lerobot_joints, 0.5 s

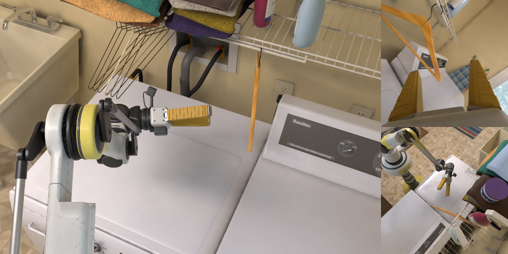R joints -25 61 147 -92 88 31, 707 25 276, 45 -89 3, -47 -21 86, 111. Torso joints 281. Camera -28 -270 1133, 59 29 -75, 43 -90 -1
{"j1.pos": -24.6, "j2.pos": 60.6, "j3.pos": 146.8, "j4.pos": -91.5, "j5.pos": 87.7, "j6.pos": 30.9, "grip.pos": 100, "t1.pos": 280.7}

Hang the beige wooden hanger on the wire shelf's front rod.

{"done": true}
